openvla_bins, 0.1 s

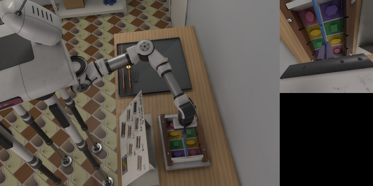R 229 205 1327, 7 56 82, -99 11 1, 3. Base. Camera 1336, -7 -56 -82

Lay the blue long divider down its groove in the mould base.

129 129 129 130 127 128 1 128 128 128
